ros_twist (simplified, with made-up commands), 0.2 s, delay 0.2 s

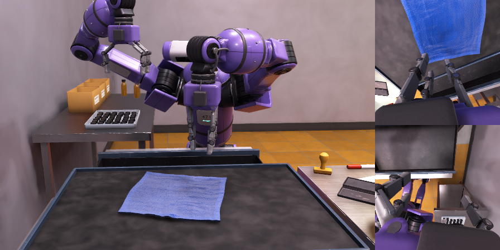R 421 -248 384, 0 0 -100, 0 -100 0, 128. L 699 64 233, 0 0 -100, -1 -100 0, 36. Camera 1583 181 521, -95 -17 -26, -18 98 0

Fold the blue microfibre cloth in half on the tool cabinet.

right_twist: {linear: {x: 0.000, y: 0.000, z: 0.000}, angular: {x: 0.00, y: 0.00, z: 0.00}}
right_gripper: {position: 0.128}
left_twist: {linear: {x: -0.006, y: 0.062, z: 0.035}, angular: {x: 0.00, y: 0.00, z: 0.00}}
left_gripper: {position: 0.036}
